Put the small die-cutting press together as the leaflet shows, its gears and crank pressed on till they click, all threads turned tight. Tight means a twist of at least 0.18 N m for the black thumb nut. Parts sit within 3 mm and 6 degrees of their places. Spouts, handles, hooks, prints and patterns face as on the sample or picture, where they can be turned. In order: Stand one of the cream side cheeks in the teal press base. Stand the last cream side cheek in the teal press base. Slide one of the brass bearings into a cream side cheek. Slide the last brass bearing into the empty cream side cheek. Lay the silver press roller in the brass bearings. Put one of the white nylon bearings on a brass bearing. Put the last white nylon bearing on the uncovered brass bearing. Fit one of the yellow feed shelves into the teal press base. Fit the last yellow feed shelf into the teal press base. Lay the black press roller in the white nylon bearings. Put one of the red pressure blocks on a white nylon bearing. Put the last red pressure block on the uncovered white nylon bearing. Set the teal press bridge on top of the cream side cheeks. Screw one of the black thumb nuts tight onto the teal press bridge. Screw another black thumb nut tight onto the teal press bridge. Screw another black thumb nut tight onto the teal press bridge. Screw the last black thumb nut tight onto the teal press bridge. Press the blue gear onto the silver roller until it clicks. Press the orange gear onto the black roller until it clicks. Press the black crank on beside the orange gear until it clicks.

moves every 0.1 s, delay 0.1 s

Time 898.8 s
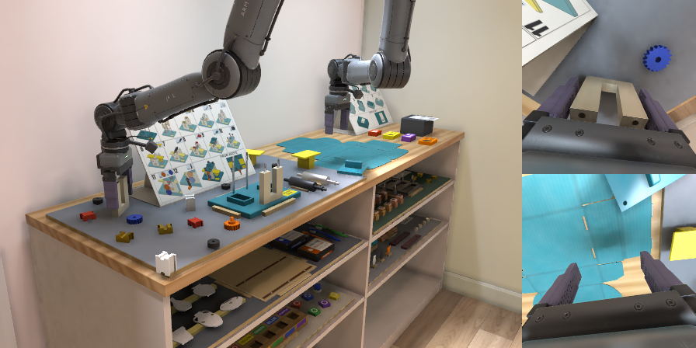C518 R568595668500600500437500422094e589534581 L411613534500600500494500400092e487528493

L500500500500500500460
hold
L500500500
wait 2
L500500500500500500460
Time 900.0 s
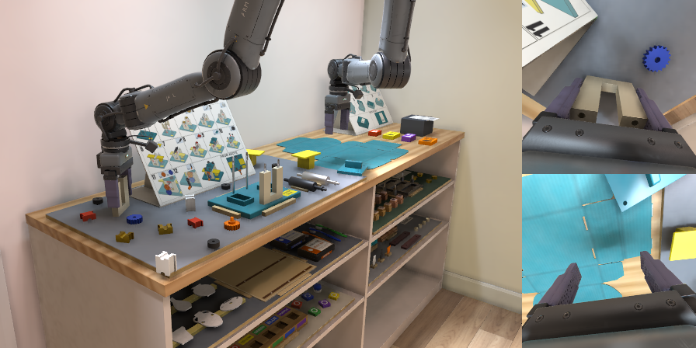C518 R568595668500600500437500422094e589534581 L412613534500600500494500400080e487528493

L500458500
L505453500500501500500
L512454501500503500500
L525463502500505499500
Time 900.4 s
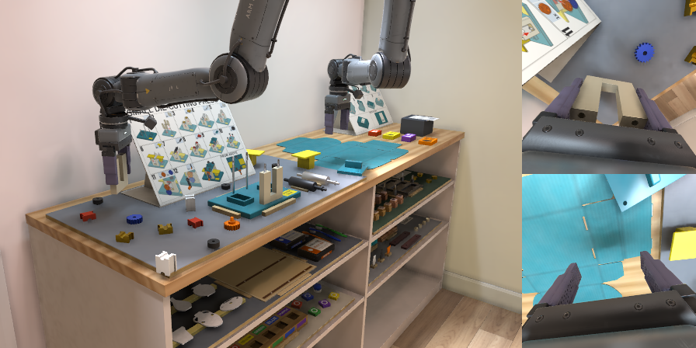C518 R568595668500600500437500422094e589534581 L412595534499600500493500400080e491530490

L537472503499508499500
L546481505499510500500
L549488507500511500500
L549494510500511499500
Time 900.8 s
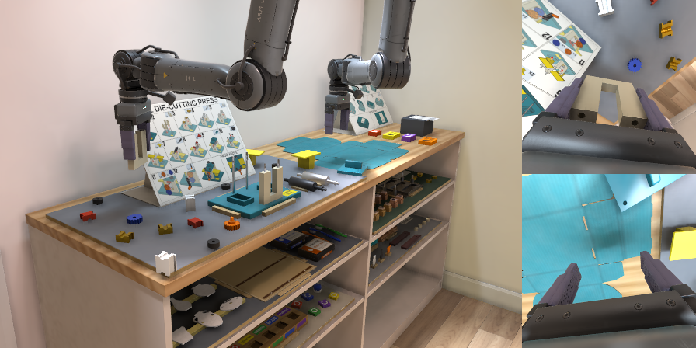C518 R568595669500600500437500422094e589534581 L424582536499600500484500401080e501533483

L549497512500511499500
L548498514500511499500
L548499516500511499500
L547498519500511500500
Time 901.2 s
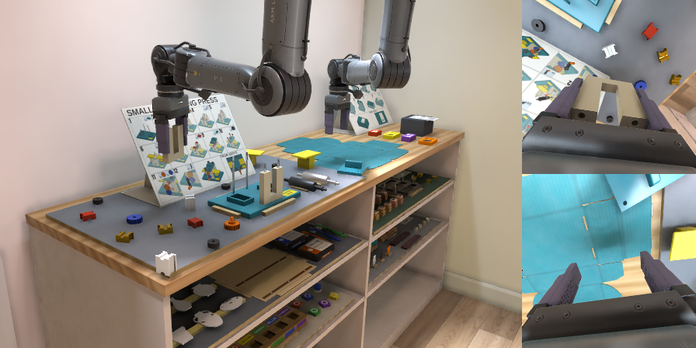C518 R568595668500600500437500422094e589534581 L446580540499600500468500405080e511534476

L546498520500511500500
L545499522500511499500
L544499524500511499500
L542500525500510500500
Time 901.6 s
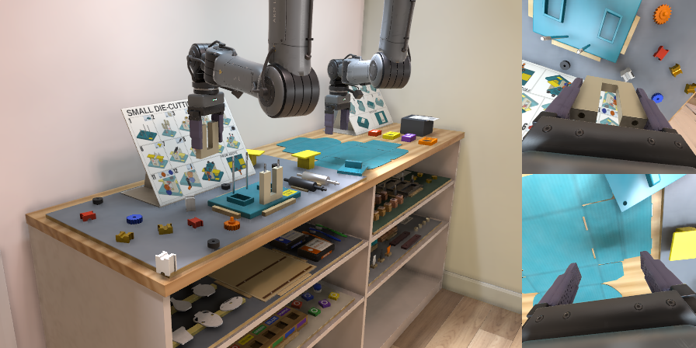C518 R568595668500600500437500422094e589534581 L469579550500600500450500413080e514534472

L537501524500509500500
L527502519500507499500
L517502513501505499500
L508502506
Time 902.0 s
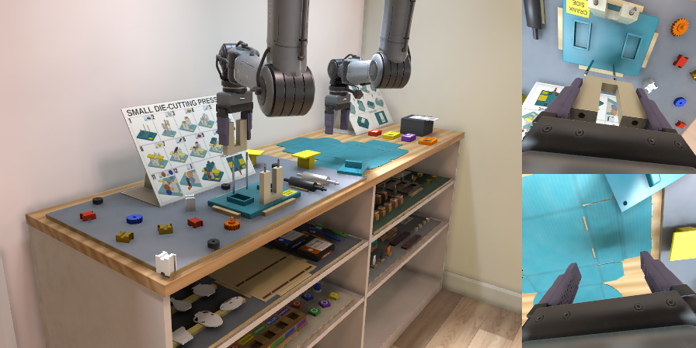C518 R568595669500600500437500422094e589534581 L485580560500600499439499421080e513534475

hold
hold
L500503501
L501506501
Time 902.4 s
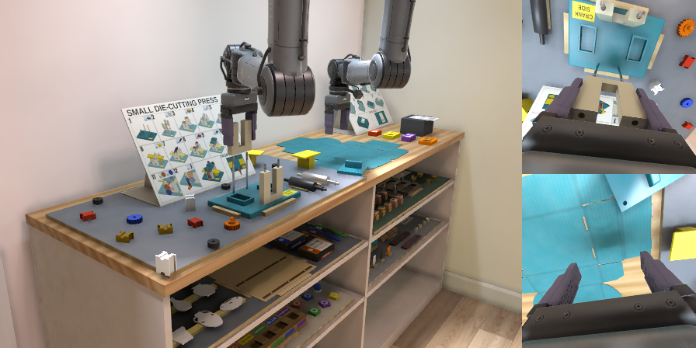C518 R568595668500600500437500422094e589534581 L487580562500600500437500422080e513534475

L500506501
L500505500
L500503500
hold
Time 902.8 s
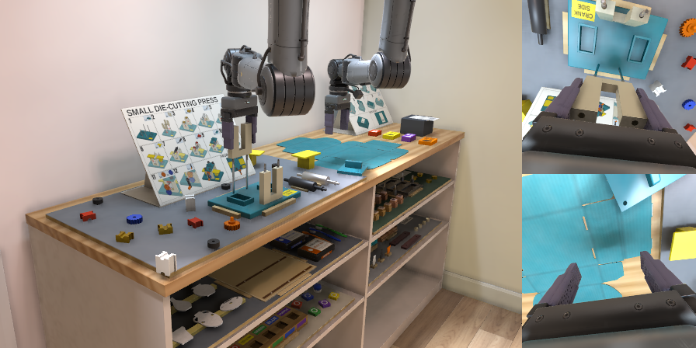C518 R568595668500600500437500422094e589534581 L487583562500600500437500422080e513534476

hold
L500505500
L500513500
L500523500
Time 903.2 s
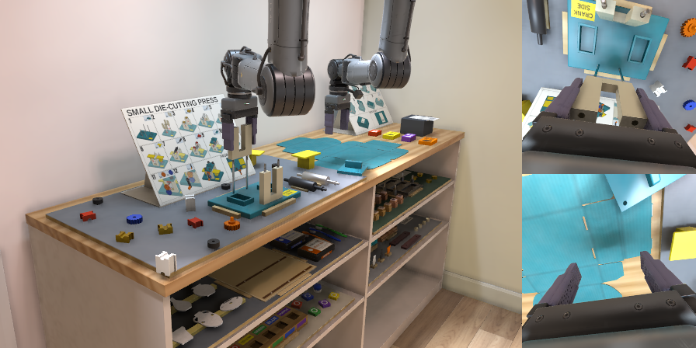C518 R568595668500600500437500422094e589534581 L487584562500600500437500422080e513534475

L500530500
L500534500
L500534500
L500530500
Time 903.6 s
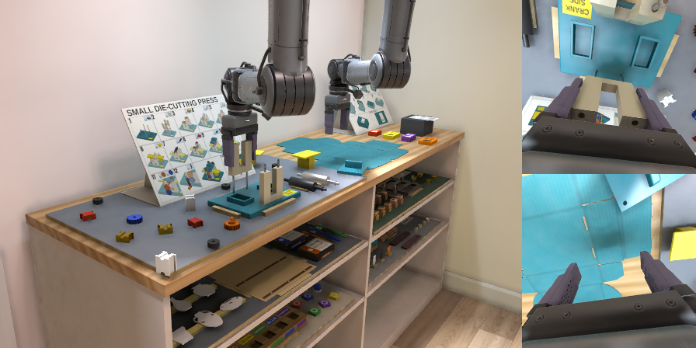C518 R568595668500600500437500422094e589534581 L487597562500600500438500422080e513534476

L500524500
L500516500
L500510500500500501512
hold
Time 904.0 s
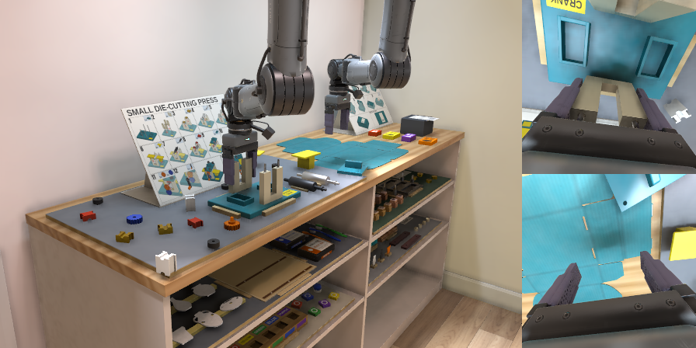C518 R568595668500600500437500422094e589534581 L487608562500600500438500422080e513534477

L499501500
hold
L500501499
hold
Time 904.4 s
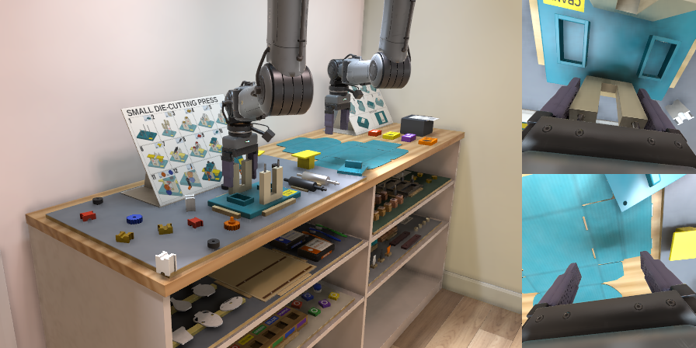C518 R568595668500600500437500422094e589534581 L487609562500600500438500422092e513534477

L500498500
L500492500
L500483500
L500469500
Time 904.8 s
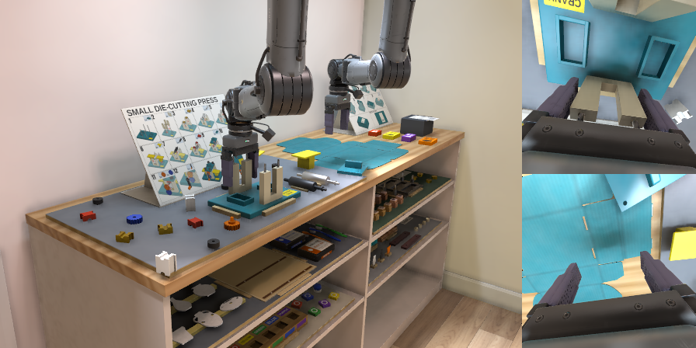C518 R568595668500600500437500422094e589534581 L487607562499600500438500422092e513534477

L500456500
L499450500
L497452497500503500460
L490463486500515502460
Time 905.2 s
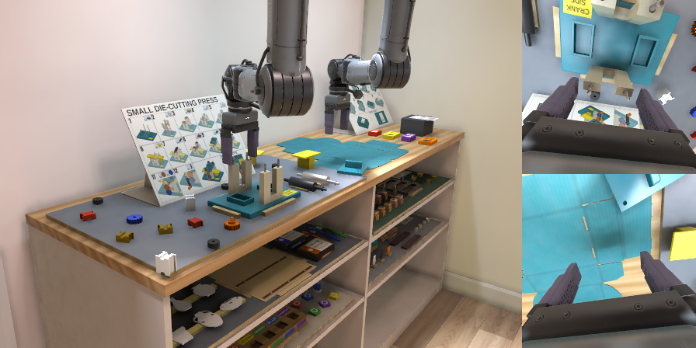C518 R568595668500600500437500422094e589534581 L487593562499600500437500422092e513534475

L481478474499527505460
L473495465498536509500
L470508461499542512460
L469517460501543513474
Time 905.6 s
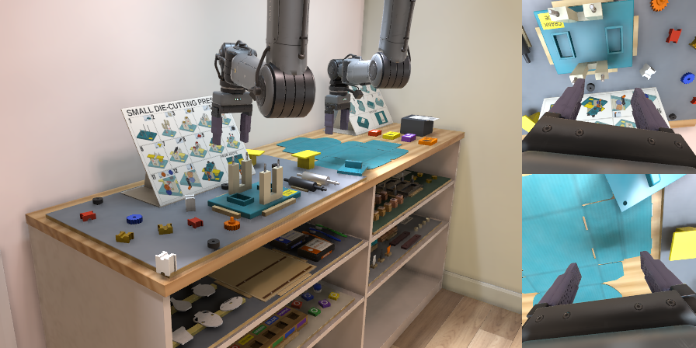C518 R568595669500600500437500422094e589534581 L479579552492600501414493449066e512533466

L470520461501543513500
L471522463501542512500e468477447
L471523464500540510500
L473524463496539505500
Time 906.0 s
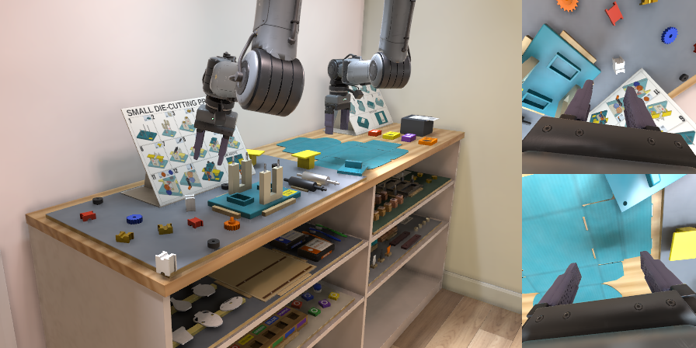C518 R569595668500600500437500422094e589534581 L468586537478597511403477504050e503526442

L475524462492539501500e473482481
L477526462488538496500e472489497
R500500500 L476526460485537492500
L479527462485535490500
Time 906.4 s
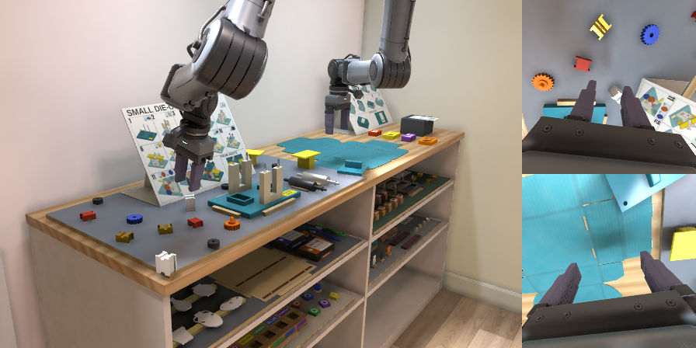C518 R569595668500600500437500422094e589534581 L455599518483598515428478566040e488517432

L481527464487532490500
L486522475492523494500
L491516487497513498500
L497509495
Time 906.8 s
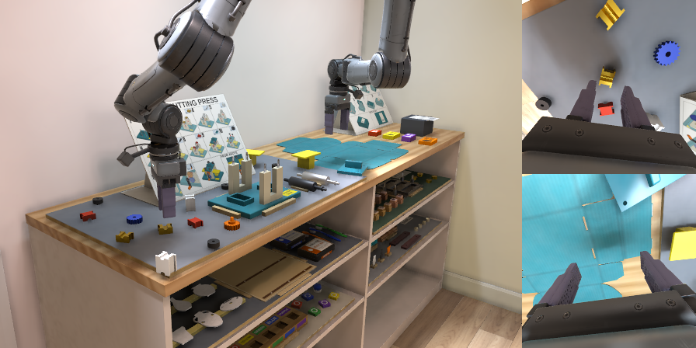C518 R568595668500600500437500422094e589534581 L447609504500600501465499594040e476515438

L499503499
hold
hold
hold
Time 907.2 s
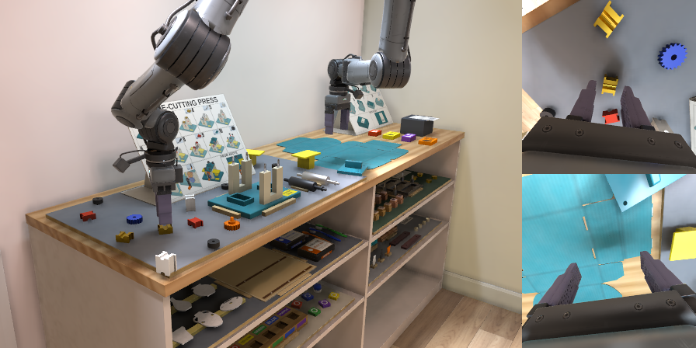C518 R569595668500600500437500422094e589534581 L446612502500600500469500595040e476515438

hold
L500505501
L500511501
L500514502
L500513501500500500460
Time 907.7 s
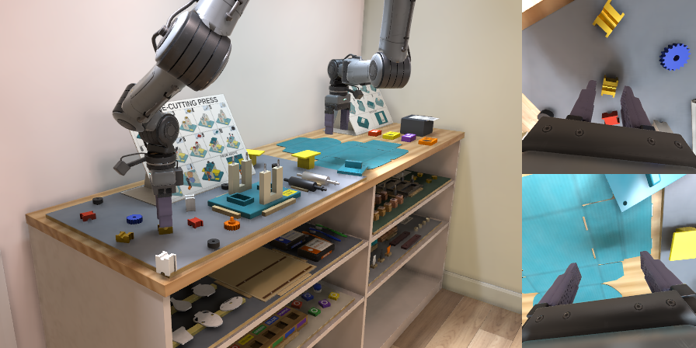C518 R568595668500600500437500422094e589534581 L446614502500600500469500595040e476515439

L500508500
hold
hold
hold
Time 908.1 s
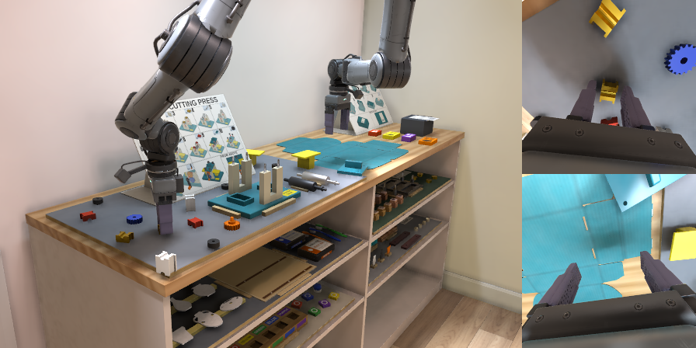C518 R568595668500600500437500422094e589534581 L446618503500600500469500595034e476516440

hold
L501499500500498500500
L502495503502489500500
L504491507505478500500
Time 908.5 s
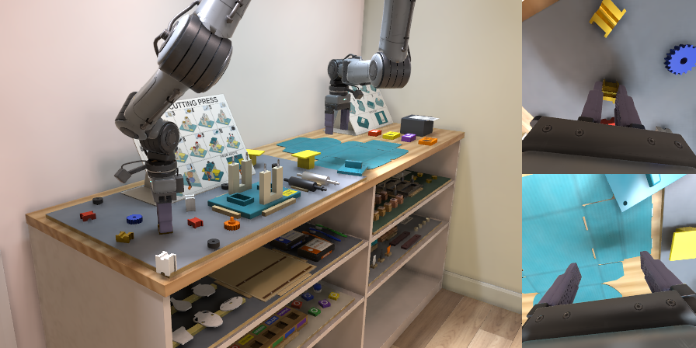C518 R568595668500600500437500422094e589534581 L446618503500600500468500595023e476516440

L510486514507469501500e523507492
L516481521507467501500e530509493
L522478527507477503500
L525476531506489506500
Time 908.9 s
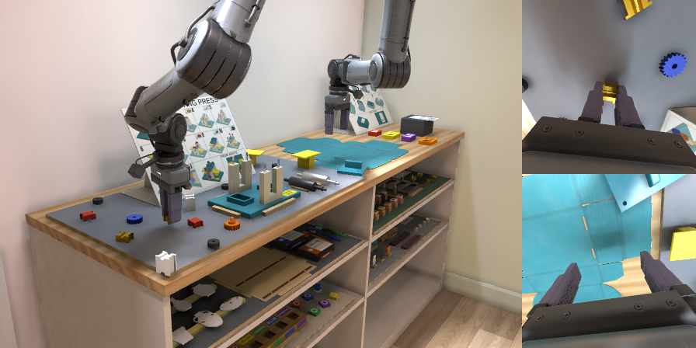C518 R568595668500600500437500422094e589533581 L449613507498600508437493577023e485519437

L530477532504494508500
L531477531502495509500
L532477529500495508500
L533477526498494507500
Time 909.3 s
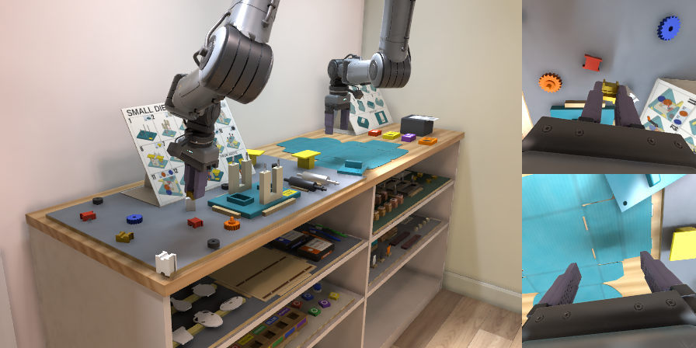C518 R569595668500600500437500422094e589533581 L463602522485598514425479563023e492520435

L536478524497494504500
L537479522496495501500
L540480521496497497500
L542481520495500493500
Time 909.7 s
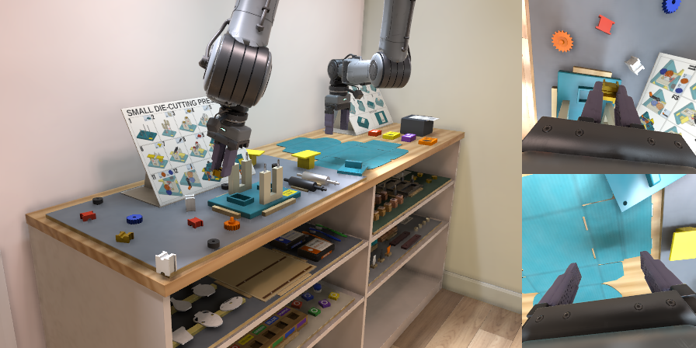C518 R568595668500600500437500422094e589533581 L478592533477597508421477557023e493523441

L546484518495502490500
L546489517496503489500
L543499514497504489500
L536509511498504491500
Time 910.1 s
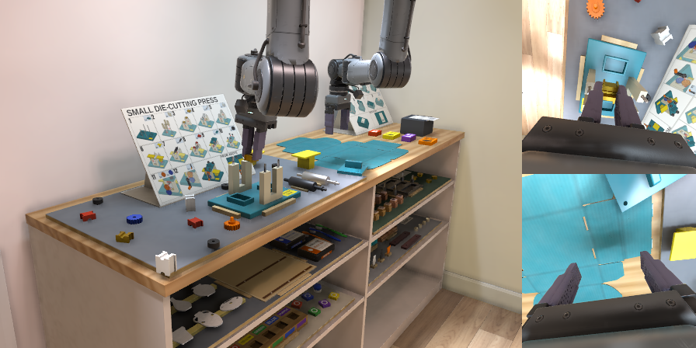C518 R569595669500600500437500422094e589533581 L498585541491600501420492559023e515530452

L523515506499503495500
L509515502500501498500
L501509500
hold
